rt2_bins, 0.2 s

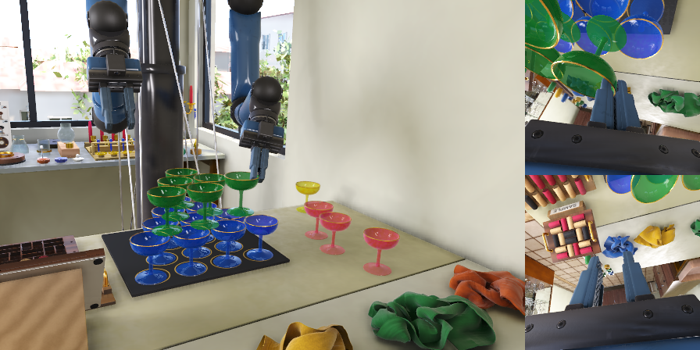R 499 -314 972, 54 -8 -84, 16 99 1, 28. L 541 -27 848, 45 -39 -80, 42 89 -19, 6. Base. Camera 1281 -541 1070, -79 56 -24, 57 82 4

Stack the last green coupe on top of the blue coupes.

0 128 128 128 128 128 128 179 128 127 118 128 128 128 255 128 128 128
